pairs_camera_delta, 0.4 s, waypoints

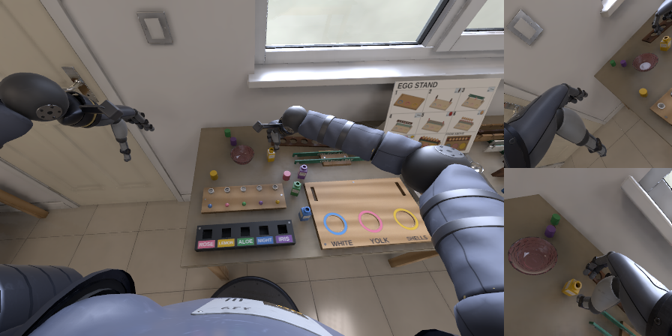R 85 -94 728, 0 61 79, -19 -78 60, 40, tips 15 19 124, 24 74 125, 6 74 125, -10 40 66, -21 39 59. L -314 -74 512, 0 61 79, -15 78 -60, 96, tips 15 12 123, 21 -106 124, 4 -106 125, -13 -107 122, -28 -104 102. Base. Head 9 53. Camera 1397, 0 -61 -79

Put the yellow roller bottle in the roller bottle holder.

R: position x=-6 y=+27 z=+38 rotation rx=+0.4 ry=+0.4 rz=+0.5 grip=+1 thumb thumb_x=+0 thumb_y=+0 thumb_z=+0 index index_x=+0 index_y=+0 index_z=+0 middle middle_x=+0 middle_y=+0 middle_z=+0 ring ring_x=+0 ring_y=+0 ring_z=+1 little little_x=+0 little_y=+0 little_z=+0 | L: position x=+0 y=+0 z=+0 | base forward=+0 left=+0 turn_left=+0.0
